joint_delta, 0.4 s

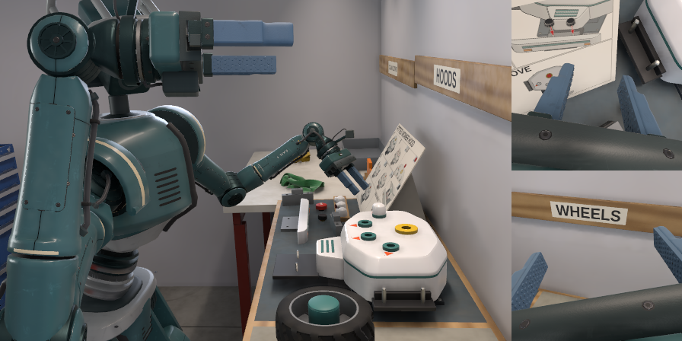R joints 41 68 34 122 -98 84 2, 374 -398 545, 97 22 -7, 23 -94 25, 110. L joints 20 46 16 90 -110 86 -37, 522 449 142, 60 -38 -70, -53 -85 0, 46. Torso joints 424. Base. Camera 423 -925 550, -14 96 -24, 99 13 -7

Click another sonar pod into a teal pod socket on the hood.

R499499501501499500500500 L458533574402486456462500 B500500500
